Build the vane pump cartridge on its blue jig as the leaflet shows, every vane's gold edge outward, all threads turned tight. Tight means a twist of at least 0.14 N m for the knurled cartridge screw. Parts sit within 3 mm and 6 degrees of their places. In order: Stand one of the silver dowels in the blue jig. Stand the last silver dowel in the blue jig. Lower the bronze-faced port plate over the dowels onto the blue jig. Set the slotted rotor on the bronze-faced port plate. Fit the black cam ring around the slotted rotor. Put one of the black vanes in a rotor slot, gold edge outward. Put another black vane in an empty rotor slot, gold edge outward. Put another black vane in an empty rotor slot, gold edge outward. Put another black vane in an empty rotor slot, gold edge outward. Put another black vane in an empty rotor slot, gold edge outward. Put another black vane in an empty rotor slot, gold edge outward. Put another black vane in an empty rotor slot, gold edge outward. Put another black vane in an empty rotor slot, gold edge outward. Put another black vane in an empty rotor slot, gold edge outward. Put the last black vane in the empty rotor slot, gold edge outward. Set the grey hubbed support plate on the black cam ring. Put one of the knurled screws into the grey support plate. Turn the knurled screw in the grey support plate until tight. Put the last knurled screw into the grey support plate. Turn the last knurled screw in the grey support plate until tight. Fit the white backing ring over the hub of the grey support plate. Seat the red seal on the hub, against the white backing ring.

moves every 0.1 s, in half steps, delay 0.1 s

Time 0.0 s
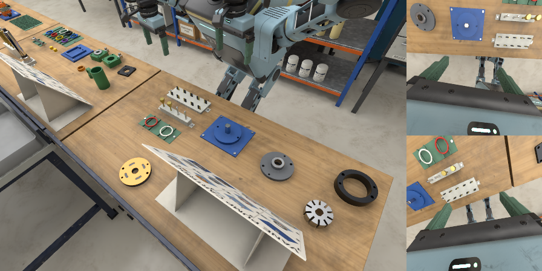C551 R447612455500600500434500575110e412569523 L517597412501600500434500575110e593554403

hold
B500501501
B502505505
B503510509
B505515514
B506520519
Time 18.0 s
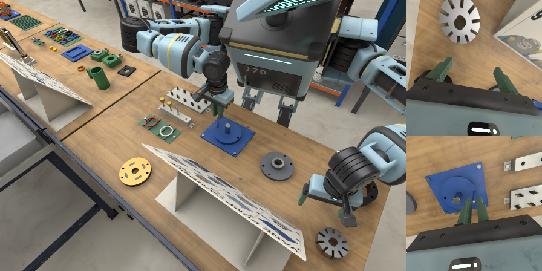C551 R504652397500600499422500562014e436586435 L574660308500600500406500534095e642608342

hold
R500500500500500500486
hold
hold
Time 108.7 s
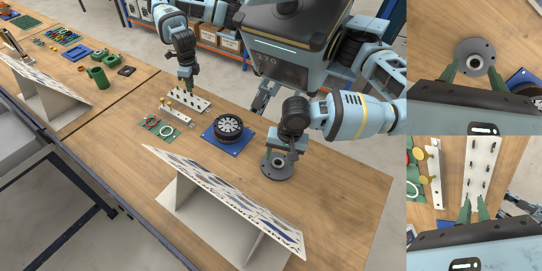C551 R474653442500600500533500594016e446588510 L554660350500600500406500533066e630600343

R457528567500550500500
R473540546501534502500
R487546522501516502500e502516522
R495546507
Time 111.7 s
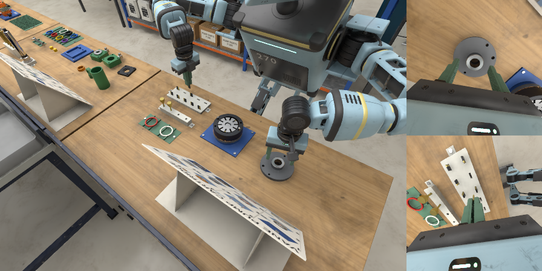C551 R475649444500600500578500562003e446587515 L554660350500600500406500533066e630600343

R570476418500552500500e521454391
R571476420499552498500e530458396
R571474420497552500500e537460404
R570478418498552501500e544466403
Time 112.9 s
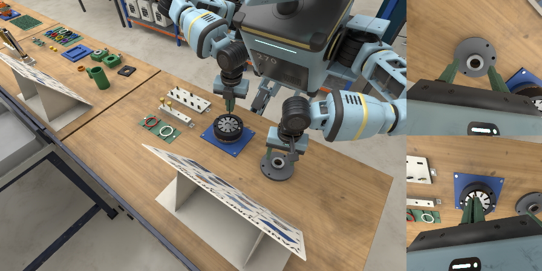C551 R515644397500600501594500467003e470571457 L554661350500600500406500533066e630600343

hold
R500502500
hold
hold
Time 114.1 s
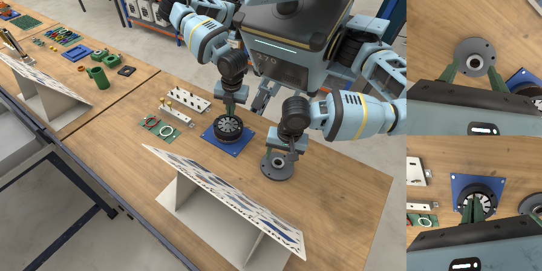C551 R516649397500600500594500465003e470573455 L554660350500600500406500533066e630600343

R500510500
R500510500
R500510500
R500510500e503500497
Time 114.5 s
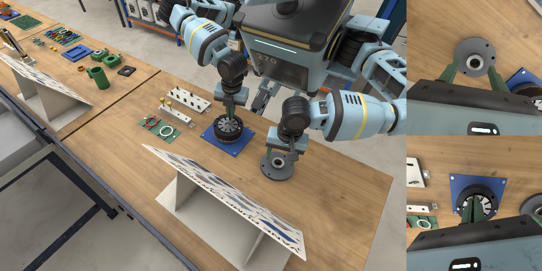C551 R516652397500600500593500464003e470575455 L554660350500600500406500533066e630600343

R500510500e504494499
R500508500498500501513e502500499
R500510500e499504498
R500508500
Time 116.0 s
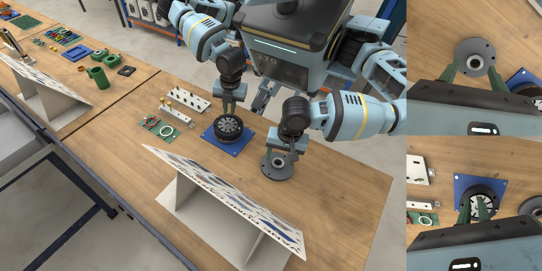C551 R514649399499600500595500468016e469572457 L554661350500600500406500533066e630600343

R435492578500444500500
R430508585500440500500e441516594
R433516585502440499500e448522596
R432520583503440500500e453528600
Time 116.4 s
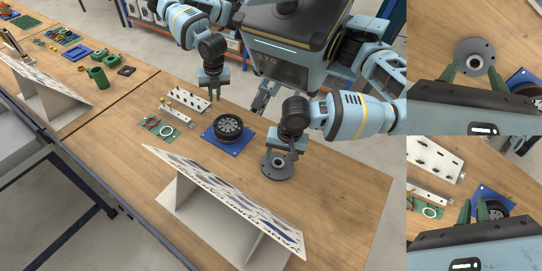C551 R500646416500600499599500512016e457574476 L554660350500600500406500533066e630600343

R430524585501438502500
R433524582500440500500
R433526582502442499500
R438528576503444500500e486540598
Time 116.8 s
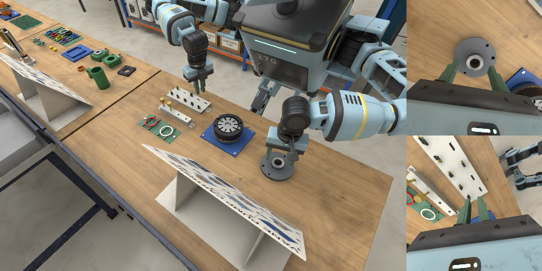C551 R485651435500600499584500554016e448582499 L554660350500600500406500533066e630600343

R444532568501450502500e493536592
R465540545500466500500
R481548524500484500500
R492548506501494502500
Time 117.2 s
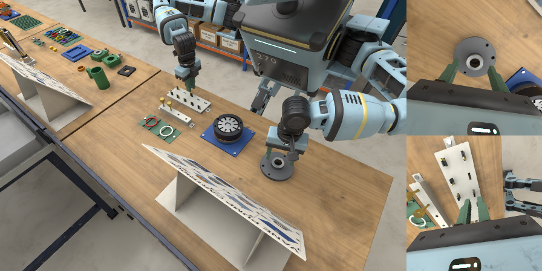C551 R475659447500600500564500577016e446591517 L554660350500600500406500533066e630600343

R497538500
R500522500
hold
hold
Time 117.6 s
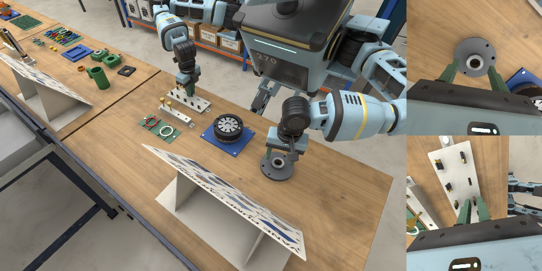C551 R474666448500600500562500578016e445594517 L554661350500600500406500533066e630600343

hold
hold
R500500500500500500484
hold
hold
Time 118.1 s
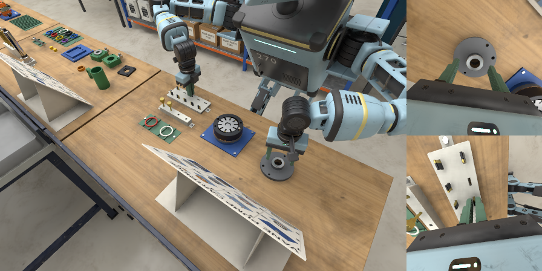C551 R474666448500600500562500578004e445594517 L554660350500600500406500533066e630600343

hold
R500492500
R500476500
R502456496500498500500
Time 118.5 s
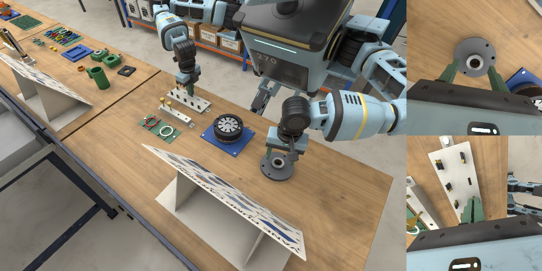C551 R474665448500600500562500578003e445594517 L554660350500600500406500533066e630600343

R505436491500496500500e506468498
R514432473500484500500e507458474
R529446444500468500500
R541460421500456500500
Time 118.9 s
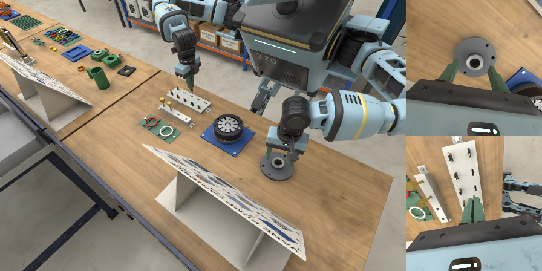C551 R476654445500600500558500581003e446588516 L554660350500600500406500533066e630600343

R544470413502450499500
R546472409500448500500e518474396
R546472409500448500500e526474397
R548472410499448498500e531480403
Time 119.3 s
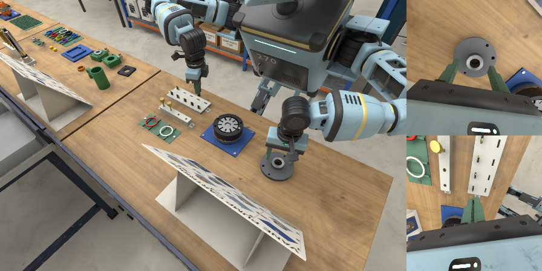C551 R485646427500600501526500597003e448582494 L554661350500600500406500533066e630600343

R546474409499446498500
R546482409500446500500
R546490409500446500500
R546500409497448500500
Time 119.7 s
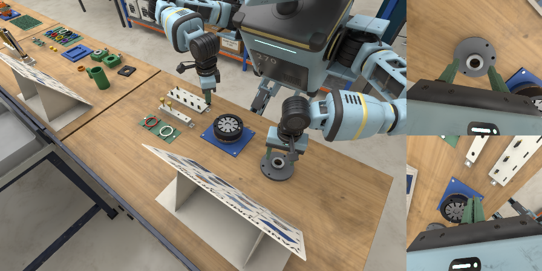C551 R496640405500600501481499598003e456579473 L554660350500600500406500533066e630600343

R546504412497450500500e550510419
R536514428498458501500
R524530451498472501500
R512538474500484500500
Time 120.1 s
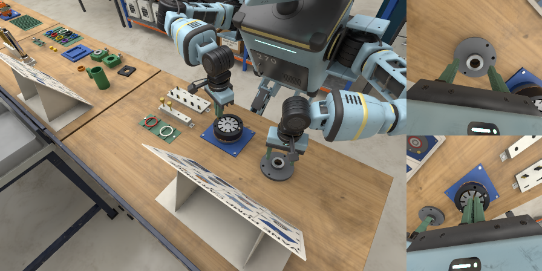C551 R505642387500600500449499586003e466582455 L554660350500600500406500533066e630600343

R504536489
R500526497
hold
hold
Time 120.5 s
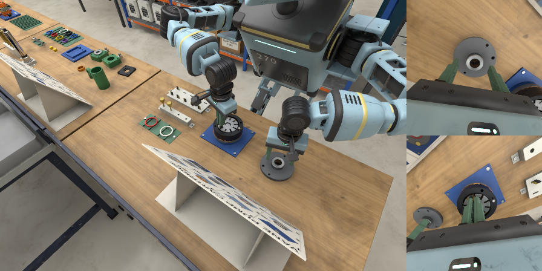C551 R506649385500600501445499584003e467586451 L554660350500600500406500533066e630600343

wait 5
R500502500
R500504500
R500508500
R500510500
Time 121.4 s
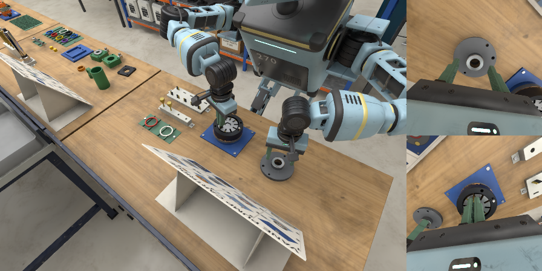C551 R506649385500600500445499584003e467587451 L554660350500600500406500533066e630600343

R500510500
R500510500
R500510500
R501510502
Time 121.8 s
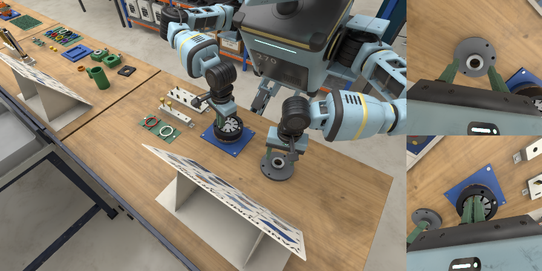C551 R506652385500600500445499584003e467588451 L554660350500600500406500533066e630600343

R500510500
R500510500
R500508500499500498513
R500508500
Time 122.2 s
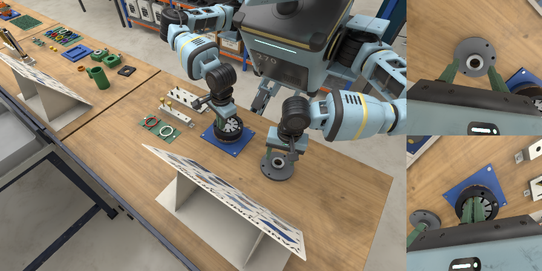C551 R506654385500600501445499584003e467589451 L554660350500600500406500533066e630600343

R500508500
hold
hold
hold
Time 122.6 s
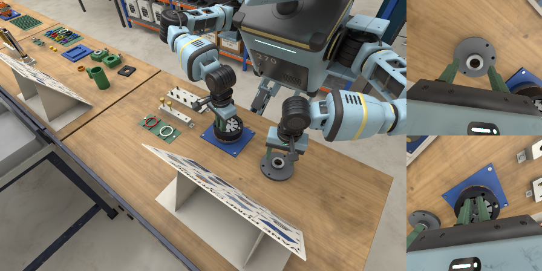C551 R506655385500600500445500584016e467590451 L554660350500600500406500533066e630600343

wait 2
R498482501
R495466504500502500500
R484456518500512500500e489468525
R468456540500524500500
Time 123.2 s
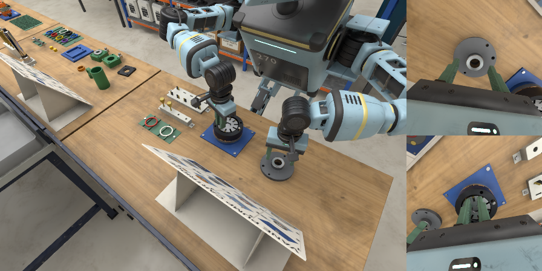C551 R506652386500600500446500584016e466588452 L554660350500600500406500533066e630600343

R450470565500538500500
R438488581500548500500
R431500586500550500500
R433508585501552502500e455498593
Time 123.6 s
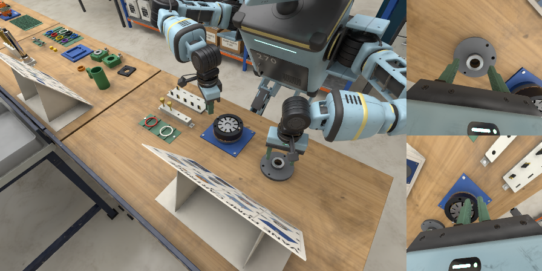C551 R496645398500600499469501595016e458583466 L554661350500600500406500533066e630600343

R433516585503552500500e462500595
R435520584502550499500e466508596
R433520585500550500500e470514601
R435520584500550500500e477518600
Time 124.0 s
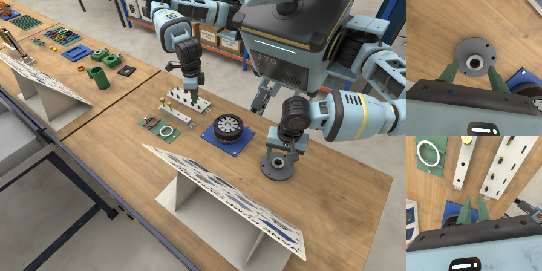C551 R480649419500600500512500599016e449583487 L554660350500600500406500533066e630601343

R435522584500550500500e484522602
R435522584501550502500e490528600
R441524579501546502500e496528592
R447528568500540500500e502528580
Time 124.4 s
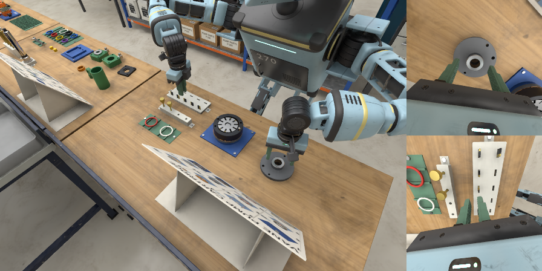C551 R466653437500600500548501588016e446588509 L554660350500600500406500533066e630601343

R465538545502526499500
R482548523502512499500
R492548506501504502500
R498538501
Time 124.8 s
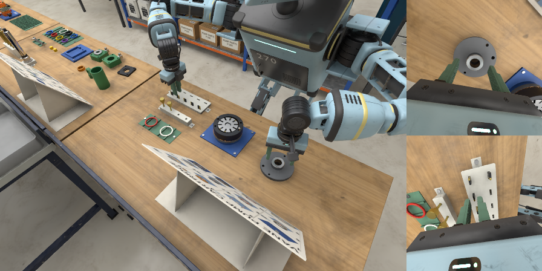C551 R459662446501600500562500578016e446594521 L554660350500600500405500533066e630600343

R500520500
R500506500500500500500
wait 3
R500500500500500500484
hold
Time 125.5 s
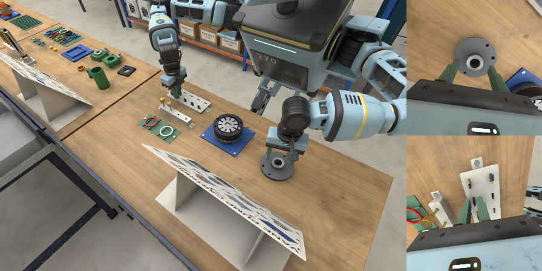C551 R459666446500600500563500578016e445596521 L554660350500600500406500533066e630600343

hold
hold
R500492500
R500476500
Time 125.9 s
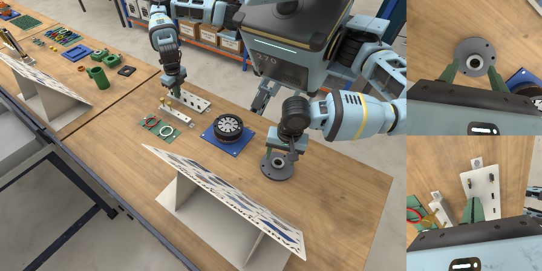C551 R459666446500600500563500578003e445596521 L554660350500600500406500533066e630600343

R503454497
R509434492e505472496
R526432475e504460473
R547446450
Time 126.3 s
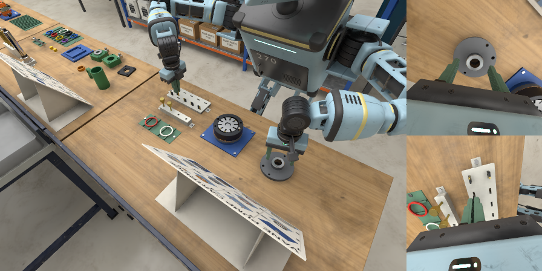C551 R459659446500600500563500578003e446593521 L554660350500600500406500533066e630600343

R564464433
R572472427
R573474425e514462405
R573476425e521462407
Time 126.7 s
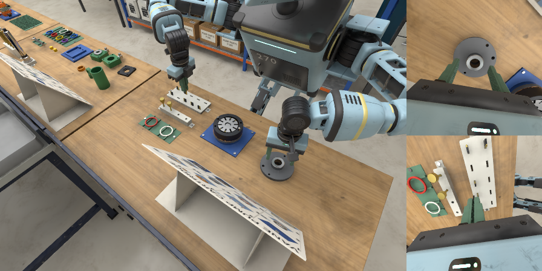C551 R472648432500600501563500578003e446585505 L554661350500600500406500533066e630600343

R573476425e527468407 L500500500
R570476425e534474406
R570478425e539476410
R573482425
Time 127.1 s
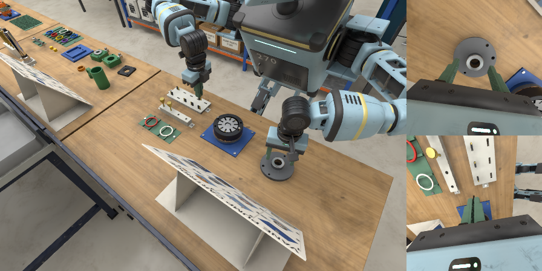C551 R486643418500600501563500578003e452578484 L554660350500600500406500533066e630600343

R575490424
R575498424
R573504425
R573506425e562500422
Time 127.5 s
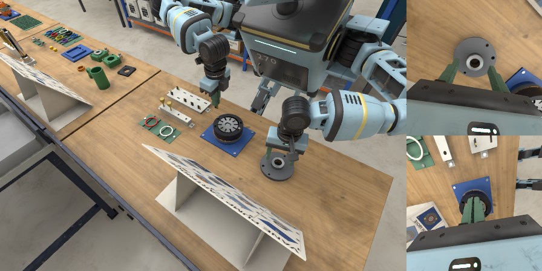C551 R504640400500600501562499578003e463575464 L554660350500600500406500533066e630600343

R562514437
R542528457
R522538476
R508536491
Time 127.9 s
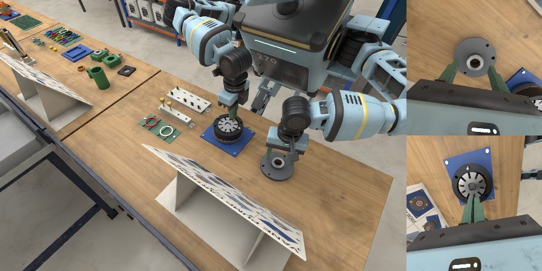C551 R518643386500600501562499578003e474577449 L554660350500600500406500533066e630600343

R502526499
R500512500
hold
hold
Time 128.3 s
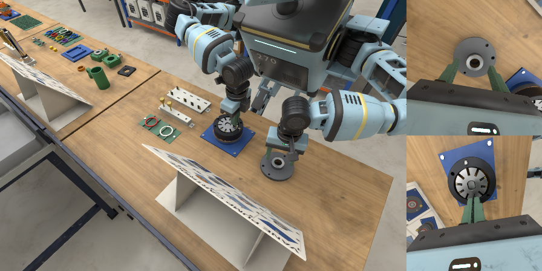C551 R519649385500600500563500578003e475580447 L554660350500600500406500533066e630600343

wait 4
R500502500
R500504500
R500506503
R501508502
